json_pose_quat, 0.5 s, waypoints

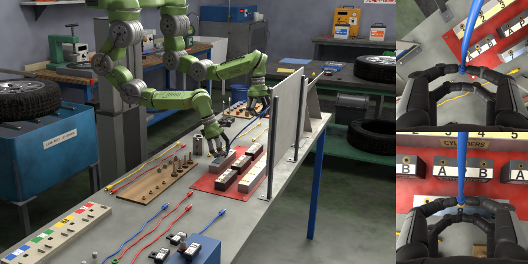R 512 -142 44, 41 4 -91, 9 -100 0, 9, tips 17 -13 131, 18 12 130, -18 5 131, -18 -5 131. L 581 99 158, 14 -10 -98, -56 -83 1, 9, tips 17 13 131, 18 -13 131, -18 -5 129, -18 5 129. Base. Camera 1154 -1616 720, -43 84 -34, 89 46 1
{"right": {"position": [0.512, -0.142, 0.044], "rotation": [0.008, -0.976, -0.045, -0.212], "gripper": 0.009, "thumb": [0.017, -0.013, 0.131], "index": [0.018, 0.012, 0.130], "middle": [-0.018, 0.005, 0.131], "ring": [-0.018, -0.005, 0.131]}, "left": {"position": [0.581, 0.099, 0.158], "rotation": [0.029, 0.952, -0.291, 0.084], "gripper": 0.009, "thumb": [0.017, 0.013, 0.131], "index": [0.018, -0.013, 0.131], "middle": [-0.018, -0.005, 0.129], "ring": [-0.018, 0.005, 0.129]}, "base": [0.000, 0.000, 0.000]}

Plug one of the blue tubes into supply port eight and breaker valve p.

{"right": {"position": [0.498, -0.143, 0.043], "rotation": [0.002, -0.992, -0.046, -0.116], "gripper": 0.000, "thumb": [0.018, 0.007, 0.116], "index": [0.018, -0.017, 0.108], "middle": [-0.018, -0.024, 0.106], "ring": [-0.018, 0.024, 0.105]}, "left": {"gripper": 0.000, "thumb": [0.018, -0.007, 0.117], "index": [0.019, 0.017, 0.105], "middle": [-0.018, 0.019, 0.108], "ring": [-0.018, -0.019, 0.108]}}
